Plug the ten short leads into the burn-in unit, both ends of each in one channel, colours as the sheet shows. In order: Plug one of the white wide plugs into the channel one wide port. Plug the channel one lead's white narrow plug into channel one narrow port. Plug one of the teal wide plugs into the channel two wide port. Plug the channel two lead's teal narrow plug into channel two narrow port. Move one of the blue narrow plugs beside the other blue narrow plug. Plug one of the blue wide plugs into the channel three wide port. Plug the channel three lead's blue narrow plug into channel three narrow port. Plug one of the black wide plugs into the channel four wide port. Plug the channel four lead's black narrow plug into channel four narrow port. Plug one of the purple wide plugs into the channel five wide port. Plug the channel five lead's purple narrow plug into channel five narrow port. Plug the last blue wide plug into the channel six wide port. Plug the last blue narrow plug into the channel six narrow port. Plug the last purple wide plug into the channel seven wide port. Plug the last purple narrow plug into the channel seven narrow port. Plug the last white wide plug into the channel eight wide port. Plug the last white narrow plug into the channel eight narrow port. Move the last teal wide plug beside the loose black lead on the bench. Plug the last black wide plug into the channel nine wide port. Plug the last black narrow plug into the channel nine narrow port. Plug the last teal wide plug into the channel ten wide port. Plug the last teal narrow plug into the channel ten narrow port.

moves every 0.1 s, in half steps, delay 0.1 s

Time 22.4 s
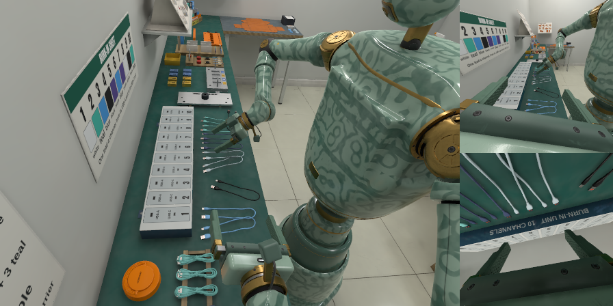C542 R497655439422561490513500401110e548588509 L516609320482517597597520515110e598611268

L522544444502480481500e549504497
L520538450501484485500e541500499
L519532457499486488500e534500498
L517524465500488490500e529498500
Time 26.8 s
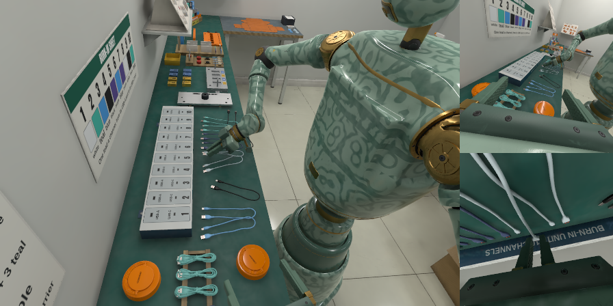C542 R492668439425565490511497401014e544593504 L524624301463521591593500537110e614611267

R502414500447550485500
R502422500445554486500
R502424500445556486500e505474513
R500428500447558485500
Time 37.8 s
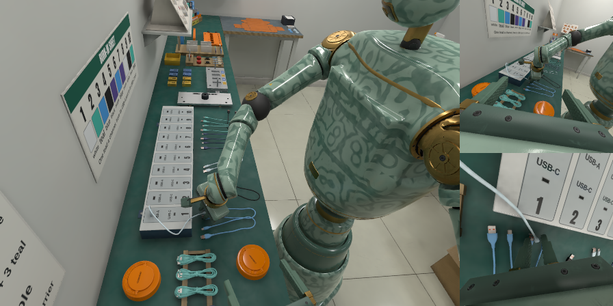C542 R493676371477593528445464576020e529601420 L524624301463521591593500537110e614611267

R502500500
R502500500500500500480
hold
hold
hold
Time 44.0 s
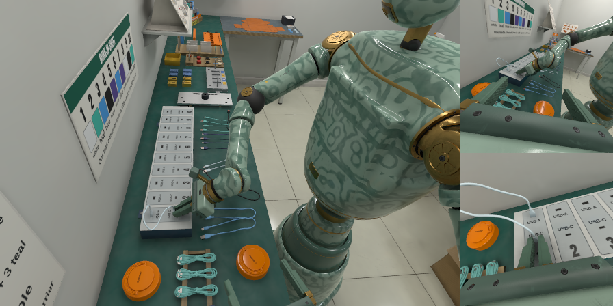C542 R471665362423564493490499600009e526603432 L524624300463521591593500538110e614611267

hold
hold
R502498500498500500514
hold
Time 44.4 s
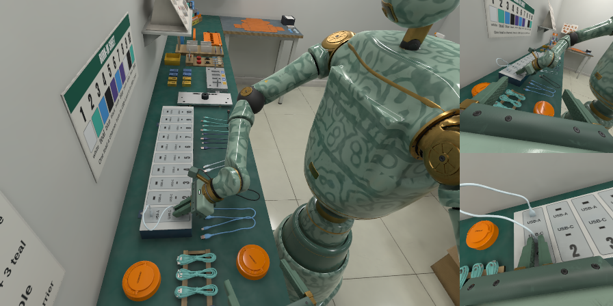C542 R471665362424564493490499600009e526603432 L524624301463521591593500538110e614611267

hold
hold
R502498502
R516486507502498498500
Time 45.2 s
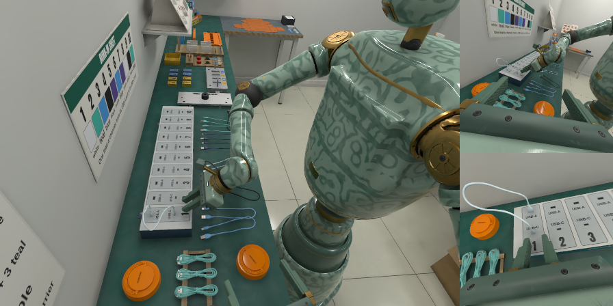C542 R479658366429570493484493598023e524602438 L524624300463521591593500537110e614611267

R547462580540460466500
R533470589541452472500
R524478595539448481500
R519484600539444489500
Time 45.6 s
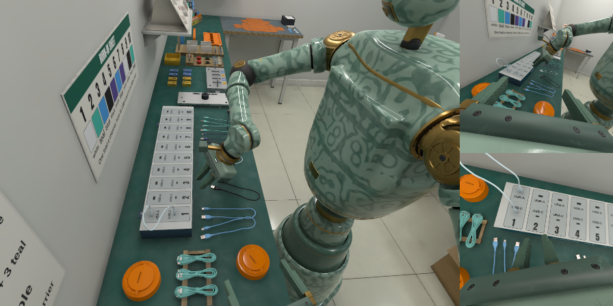C542 R488650383447585496453475584023e518592454 L524624300463521591593500537110e614611267

R513488602536442494500
R511490602534442496500
R509492603535440500500
R505492603535440502500
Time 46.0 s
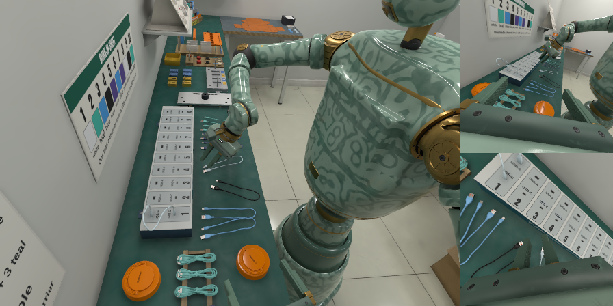C542 R492648407453588497420459544023e521582478 L524624301463521591593500537110e614611267

R503494604533440503500e538468588
R503496602532442505500e544466586
R502496600532442507500
R502496600534440507500
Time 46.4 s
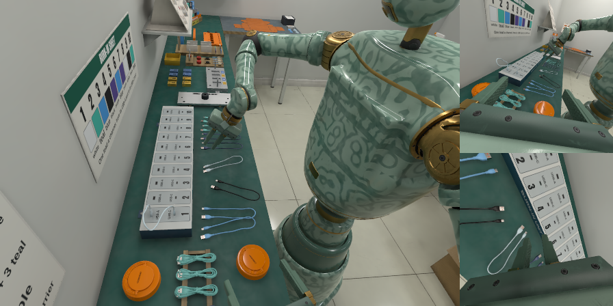C542 R493647428452588497412452497023e531576497 L524624301463521591593500537110e614611267

R502498600535440509500
R502502600535442509500
R500504598535442510500
R499504597535442510500
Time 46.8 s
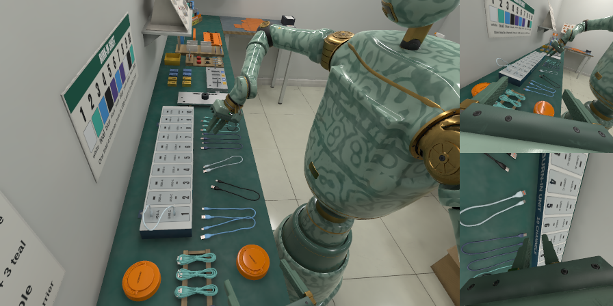C542 R493647449449586498427455450023e546572512 L524624301463521591593500537110e614611267

R499508597538442512500
R499512597538442514500
R499520593538442516500
R497530587539444520500
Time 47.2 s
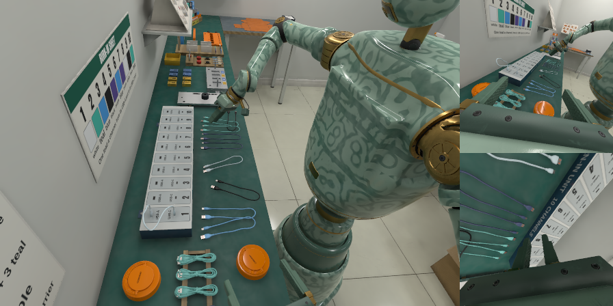C542 R493649466444583498454466418023e558570519 L524624301463521591593500537110e614611267

R494542581542448523500
R492556572541454528500
R489566562539460534500
R490570545531470536500
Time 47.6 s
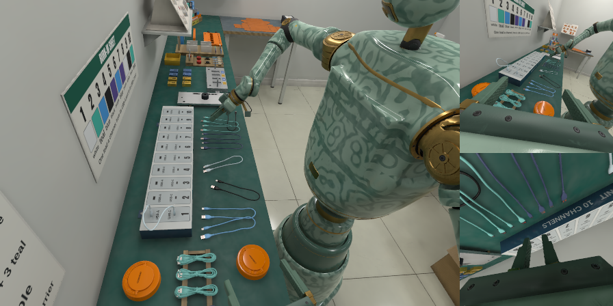C542 R492661484429570498495493400023e567572522 L524624301463521591593500538110e614611267

R490564527520480534500e463540480
R491546512509490529500e462538478
R492526502503496522500
R496512499
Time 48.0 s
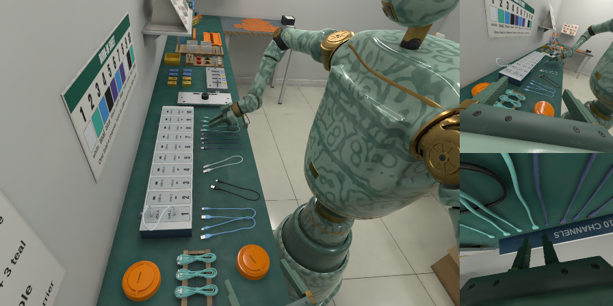C542 R490671488416555496506502400023e560579518 L524624301463521591593500537110e614611267

hold
hold
hold
hold
R493506497
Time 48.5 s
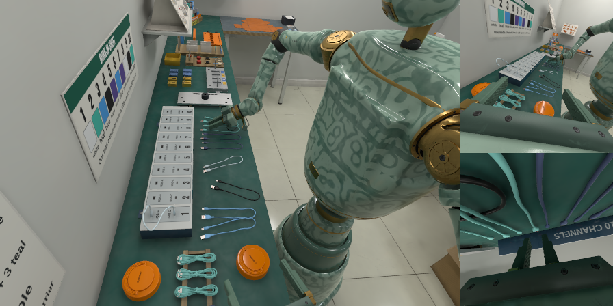C542 R490671488416553497506503400023e560580518 L524624301463521591593500537110e614611267

R487514497498500502500
R481520498
R481522498
R485518499
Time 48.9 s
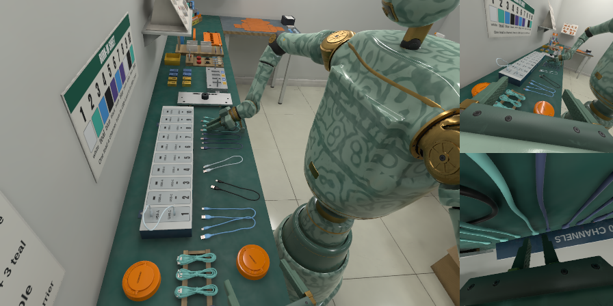C542 R487674488415552496506502400023e557582516 L524624301463521591593500538110e614611267

R491512498
hold
R500502500
hold
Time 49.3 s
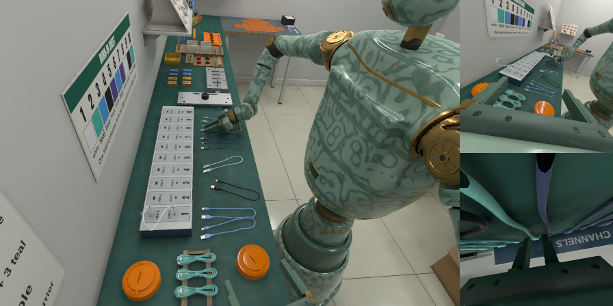C542 R485677487415552496506502400023e555584514 L524624301463521591593500537110e614611267

hold
R500500502500500500477
hold
hold
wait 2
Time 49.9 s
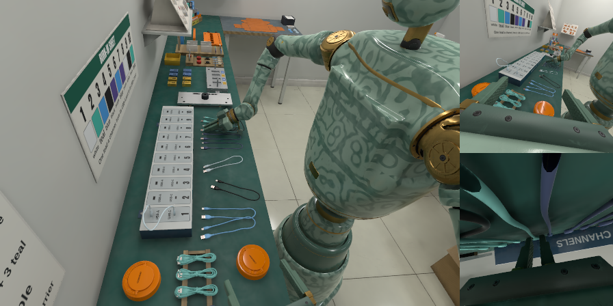C542 R485677487415552496506502400014e555584514 L524624301463521591593500537110e614611267

hold
R500476498
R500450498496502499500
R498422498480516494500
R500410500462534488500
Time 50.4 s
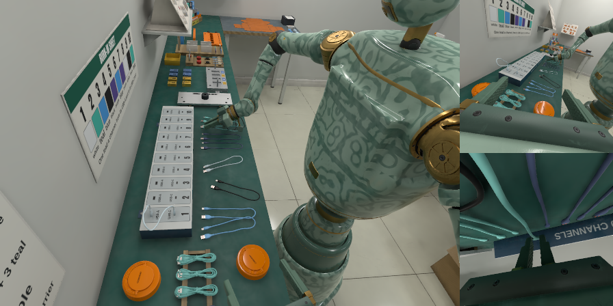C542 R485668487416554497501496400014e560579518 L524624301463521591593500537110e614611267

R502412498449546485500
R503420497444552486500
R502426500442556487500
R502430500444558488500
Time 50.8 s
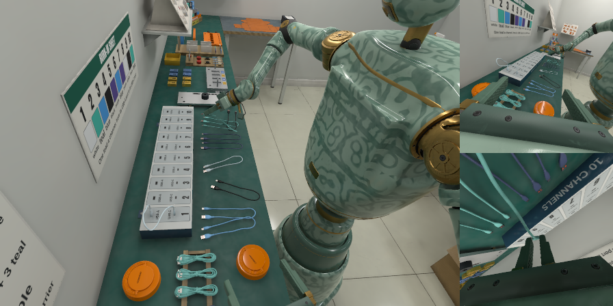C542 R485651487422562505464461416014e569570523 L524624301463521591593500537110e614611267

R502434498444560490500
R503438495444562490500
R501442496445562492500
R501444494447564494500
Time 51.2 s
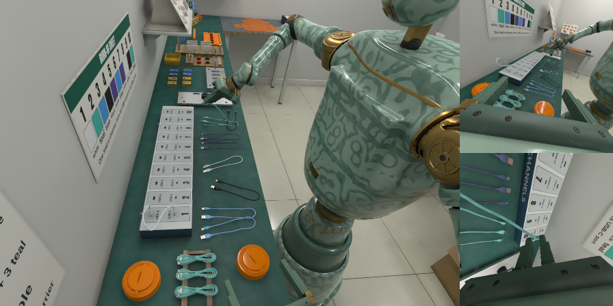C542 R486639487428569511435440454014e572568524 L524624301463521591593500537110e614611267

R500446492447564494500
R500448490448564495500
R500450490448566495500
R501452485450566497500
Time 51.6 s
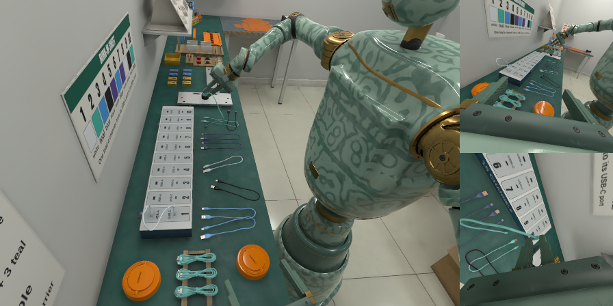C542 R486626485437576515426435520014e571566524 L524624301463521591593500537110e614611267

R501454477450568497500
R503456467450568497500
R506460445452566497500e452488486
R511464424454562498500
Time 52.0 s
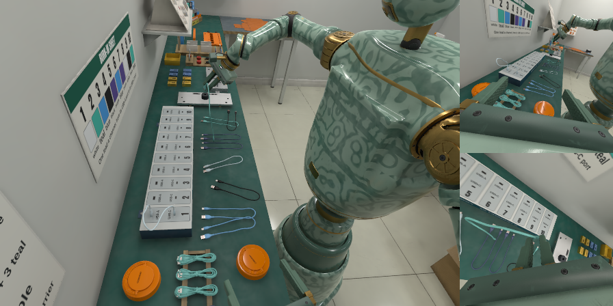C542 R486617477445582515449453572014e564564522 L524624301463521591593500537110e614611267

R516468400461556499500
R522478380465546498500
R522486370471534498500
R523494366475524499500
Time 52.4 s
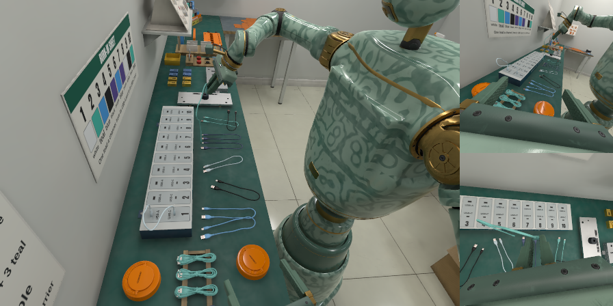C542 R489612457449585513476472593014e552562516 L524624301463521591593500537110e614611267

R525500365480514501500e408484418
R527504365482508500500e414482409
R527508365484506500500
R525512365485506499500
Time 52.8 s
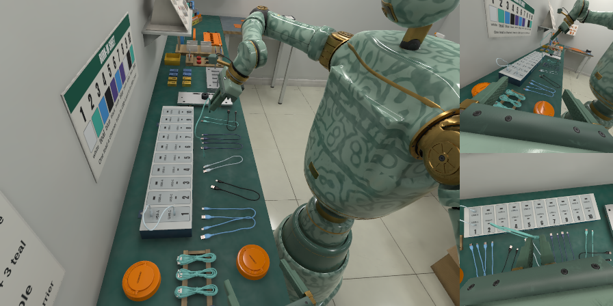C542 R494613425450586505486486598014e527558493 L524624301463521591593500537110e614611267

R525522367486506501500
R526532371484504502500
R524556388486502503500
R518582410489502505500
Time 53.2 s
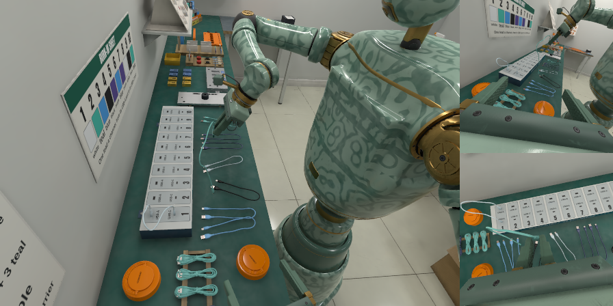C542 R498620398448586499489494599014e516561469 L524624301463521591593500537110e614611267

R506608445491502506500
R490624474493500506500
R463624484497500505500
R438612479499500504500
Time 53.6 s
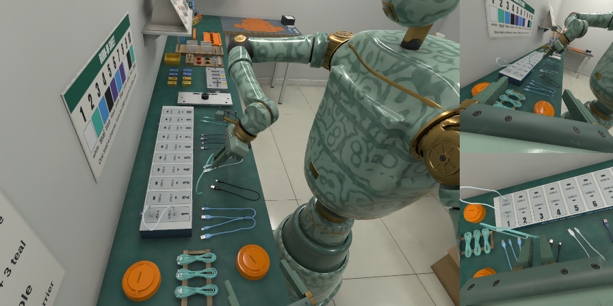C542 R496644390445584497490497600014e515578460 L524624301463521591593500538110e614611267

R407582470
R387552462e503524460
R374524461498498498500e499504449
R372508461e499500441
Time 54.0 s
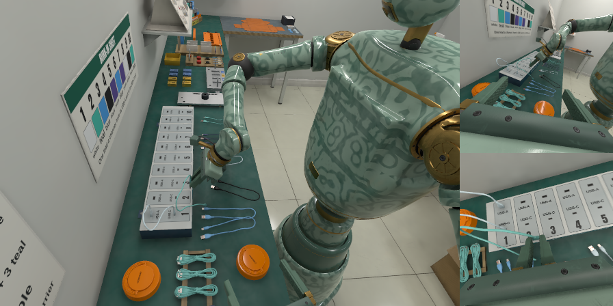C542 R475657382445584497491497600014e516585450 L524624301463521591593500538110e614611267

R384506469500498498500e502504438
R404510475500500498500e508510437
R433514486
R460516497
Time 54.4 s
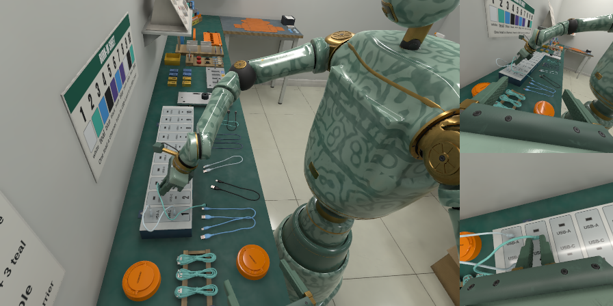C542 R456659376447585497490497600014e517586437 L524624300463521591593500538110e614611267

R480512504
hold
R497500505
hold
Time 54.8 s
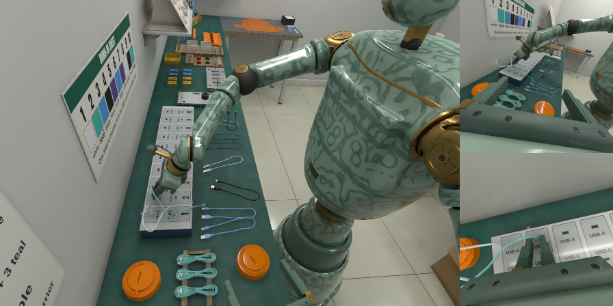C542 R453660376447585497490497599014e518588435 L524624301463521591593500537110e614611267

hold
hold
hold
hold
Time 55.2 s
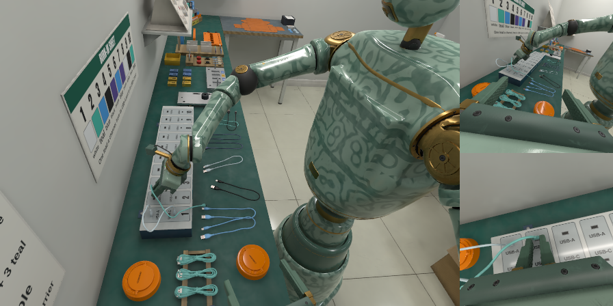C542 R453660377447585497490497599014e518588435 L524624301463521591593500537110e614611267

hold
hold
hold
hold
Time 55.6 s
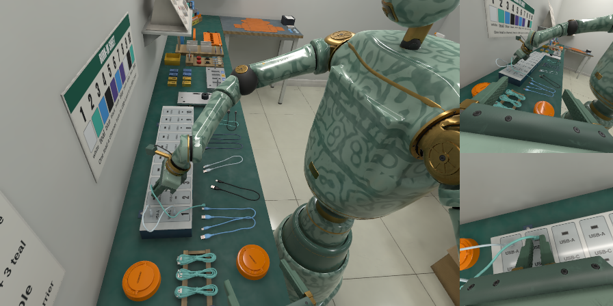C542 R453660377447585497490497599014e518588435 L524624301463521591593500537110e614611267

hold
hold
hold
hold
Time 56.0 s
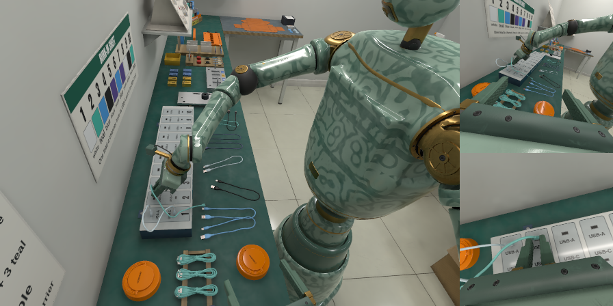C542 R453660377447585497490497599014e518588435 L524624301463521591593500537110e614611267

hold
hold
hold
hold
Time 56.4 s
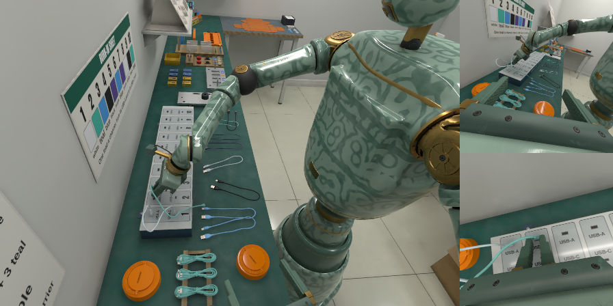C542 R453660377447585497490497599014e518588435 L524624301463521591593500537110e614611267

R502504500498498498500
R502508500496498499500
R500510502
R500512502
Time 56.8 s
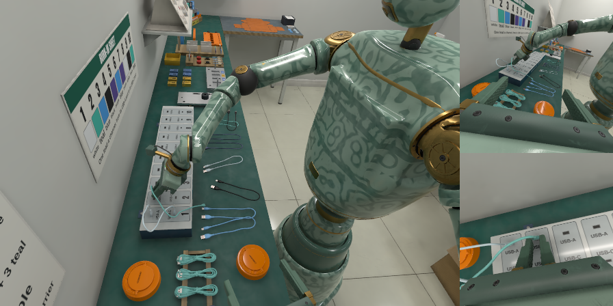C542 R453662377447585495489499599014e518589436 L524624301463521591593500537110e614611267

R502512500
R502512500
hold
R500506500
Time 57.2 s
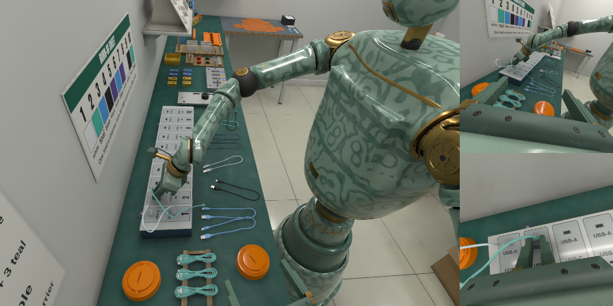C542 R453664377447585495489499599014e519590435 L524624301463521591593500537110e614611267

hold
hold
R500508500
R500514500
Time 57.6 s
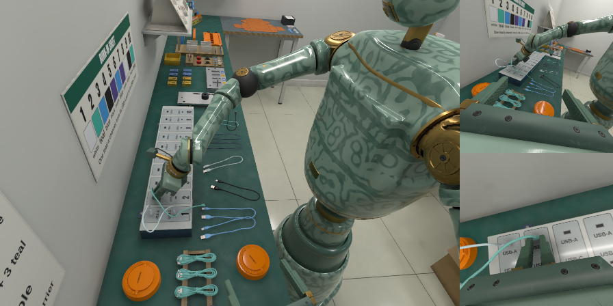C542 R453664377447585495490499599014e519590435 L524624301463521591593500537110e614611267

R500520500
R500522500500500498500
R500524500
R500524500
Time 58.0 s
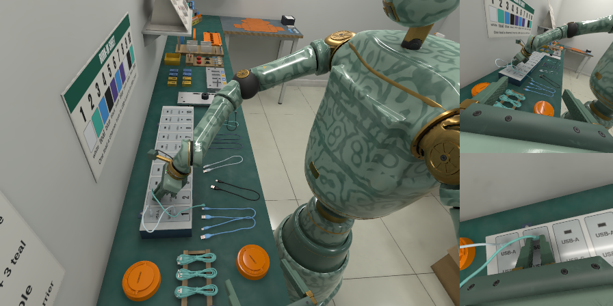C542 R453665377446584495490499599014e519591434 L524624301463521591593500537110e614611267

R500526500
R500524500
R500512500
R500500500
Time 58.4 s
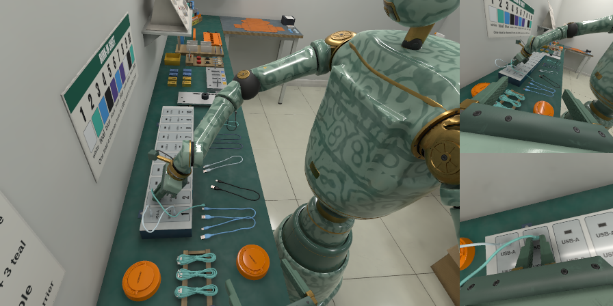C542 R453666377446584495490499599014e519591434 L524624301463521591593500538110e614611267

R502498500
hold
hold
hold
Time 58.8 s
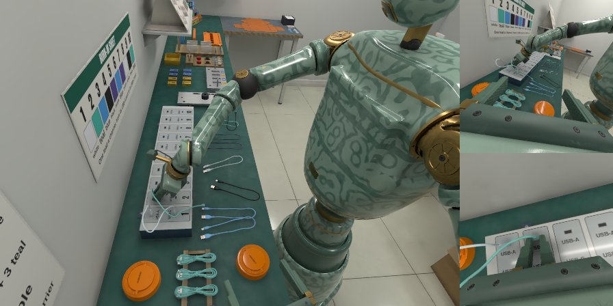C542 R453666377447585495490499599014e519591435 L524624301463521591593500538110e614611267

R502498500500500500510
R502498500498500500509
hold
hold
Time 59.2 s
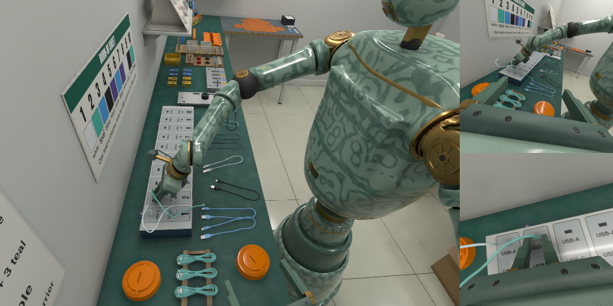C542 R453665376447585495490500599023e519591435 L524624301463521591593500537110e614611267

R500496502
R509480502
R517458504502500500500e485472524
R530428505e480452537
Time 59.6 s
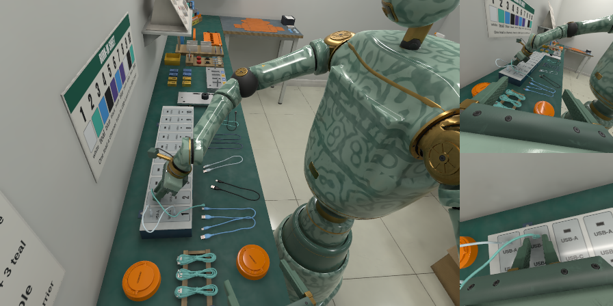C542 R455661377447585495490500599023e518589438 L524624301463521591593500537110e614611267

R543406507504498499500
R565414506513490493500
R585444503525482484500
R598486500535472476500
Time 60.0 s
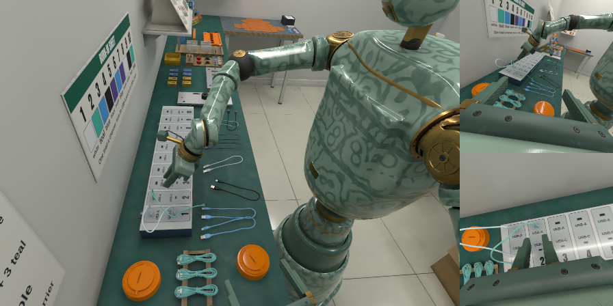C542 R465646378450587497485494599023e515580444 L524624301463521591593500537110e614611267

R604520497540466470500
R604542497540464466500
R598552496538464467500
R577562497530468471500
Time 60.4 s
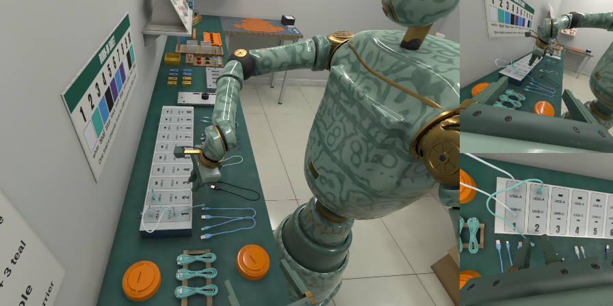C542 R486651377468594512459475588023e515578439 L524624301463521591593500537110e614611267

R552564496521476477500
R526552498511486485500
R508534498505494493500
R500516500
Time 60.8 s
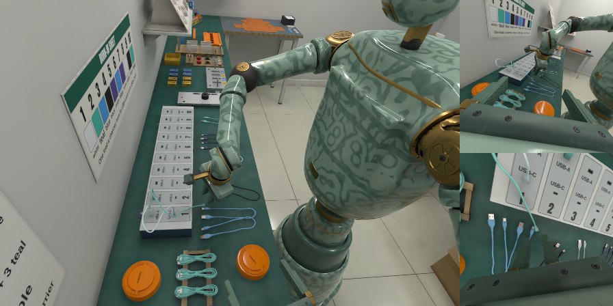C542 R495662376480596520443471577023e518584432 L524624301463521591593500537110e614611267

hold
hold
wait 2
R493516506498498498496
R486534509495496497500
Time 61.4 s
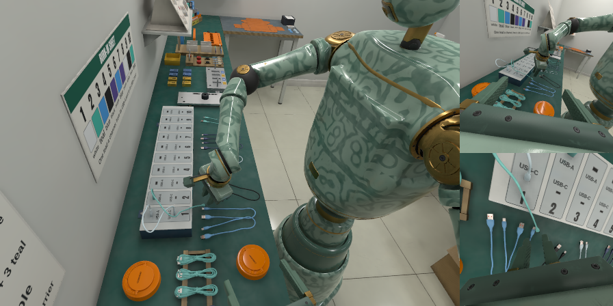C542 R494664376480596520442472577023e518586431 L524624301463521591593500537110e614611267

R484548512
R488550511498498500500
R494540508498498500500
R495526503
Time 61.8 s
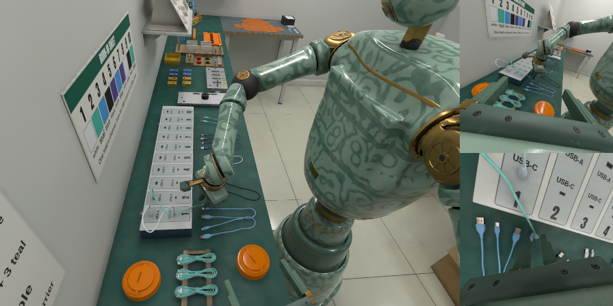C542 R492674378481596518441474576019e520593432 L524624301463521591593500538110e614611267

R497512503
hold
hold
hold
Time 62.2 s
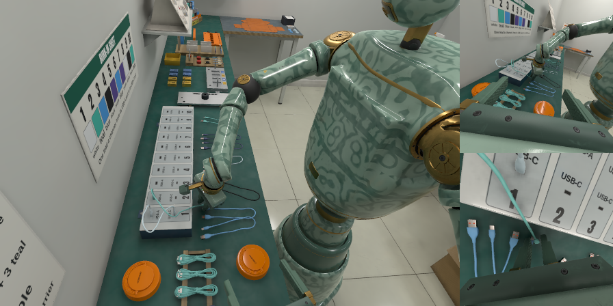C542 R491676379481597518440474576019e521594432 L524624301463521591593500537110e614611267

hold
R500498500500500500481
hold
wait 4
R502486500495504507500e492484510
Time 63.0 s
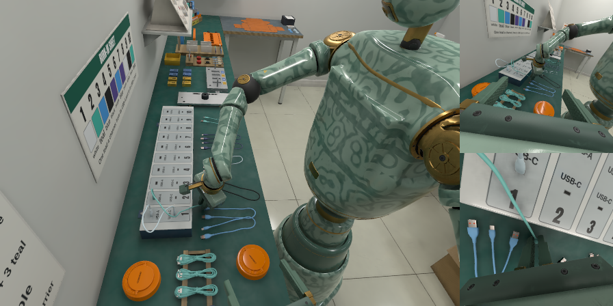C542 R491676379481597518440474576009e521593432 L524624301463521591593500537110e614611267

R500470502491510514500
R497448505483516524500
R493434506477520532500
R487430505473524537500
